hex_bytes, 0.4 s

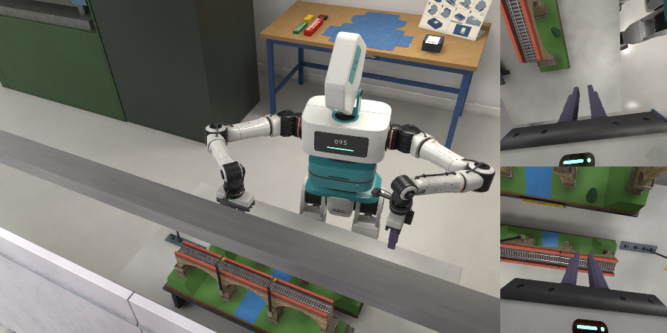R -134 1212 1099, -1 100 -3, -88 1 48, 20. L 399 1222 998, 0 100 0, 48 0 88, 21. Base. Camera 1444, -5 64 76, 100 8 0

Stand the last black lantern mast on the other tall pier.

81ACBC8AF800800800D80800800800800800800D50800800800
